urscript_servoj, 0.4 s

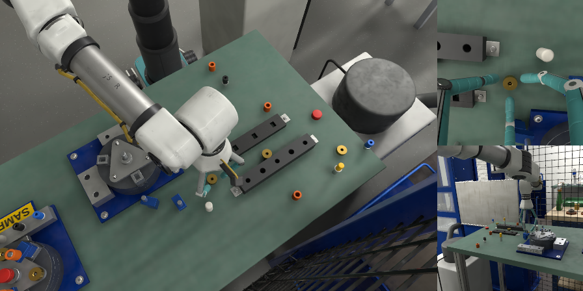R joints 76 13 -96 32 -90 73 -51, 701 -115 29, 0 0 -100, -34 -94 0, 39, tips 0 -26 199, 22 13 199, -22 13 199. Torso joints 485. Base. Camera 918 -209 742, -36 19 -91, 48 88 -1
servoj([1.3183, 0.2338, -1.6731, 0.5638, -1.5686, 1.2761, -0.8862])
rq_move(199)
set_thumb([0.000, -0.026, 0.199])
set_index([0.022, 0.013, 0.199])
set_middle([-0.022, 0.013, 0.199])
set_torso([0.485])
set_base([0.000, 0.000, 0.0000])

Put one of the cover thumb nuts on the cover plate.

servoj([1.2991, 0.2172, -1.6728, 0.5277, -1.5692, 1.2589, -0.9039])
set_index([0.022, 0.013, 0.200])
set_middle([-0.022, 0.013, 0.200])
